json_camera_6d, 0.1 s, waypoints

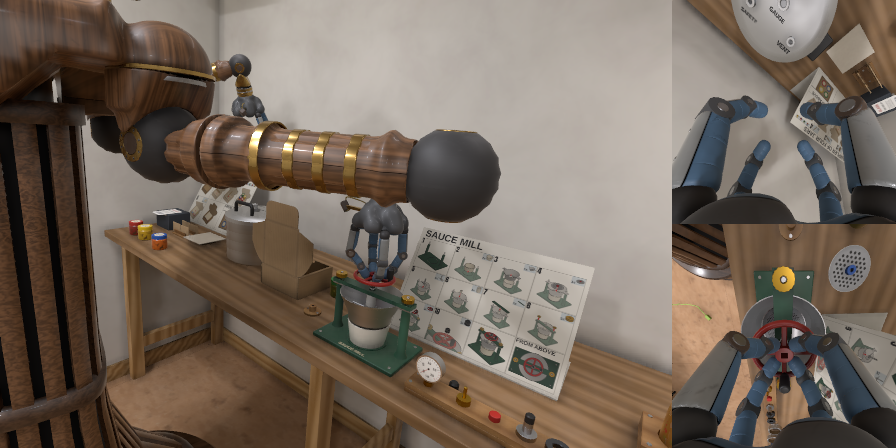R 94 117 909, -8 97 25, 99 6 10, 25, tips 0 -22 178, 23 1 178, 0 23 179, -22 1 178. L -334 -340 1528, 6 84 54, -66 44 -61, 69, tips 0 45 179, 45 0 179, 0 -44 179, -44 0 178. Base. Camera 1304, 8 -97 -25
{"right": {"position": [0.094, 0.117, 0.909], "rotation": [-0.079, -0.251, 0.965, 0.994, 0.056, 0.096], "gripper": 0.025, "thumb": [0.000, -0.022, 0.178], "index": [0.023, 0.001, 0.178], "middle": [0.000, 0.023, 0.179], "ring": [-0.022, 0.001, 0.178]}, "left": {"position": [-0.334, -0.340, 1.528], "rotation": [0.748, 0.319, -0.582, -0.661, 0.436, -0.611], "gripper": 0.069, "thumb": [0.000, 0.045, 0.179], "index": [0.045, 0.000, 0.179], "middle": [0.000, -0.044, 0.179], "ring": [-0.044, 0.000, 0.178]}, "base": [0.000, 0.000, 0.000]}

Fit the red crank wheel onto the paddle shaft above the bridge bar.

{"right": {"position": [0.093, 0.123, 0.911], "rotation": [-0.099, -0.253, 0.962, 0.992, 0.049, 0.115], "gripper": 0.011, "thumb": [0.000, -0.011, 0.172], "index": [0.006, 0.002, 0.169], "middle": [-0.001, 0.006, 0.170], "ring": [-0.007, 0.003, 0.170]}, "left": {"position": [-0.334, -0.340, 1.528], "rotation": [0.748, 0.320, -0.582, -0.661, 0.436, -0.610], "gripper": 0.069, "thumb": [0.000, 0.044, 0.179], "index": [0.045, 0.000, 0.178], "middle": [0.000, -0.045, 0.178], "ring": [-0.044, 0.000, 0.179]}, "base": [0.000, 0.000, 0.000]}
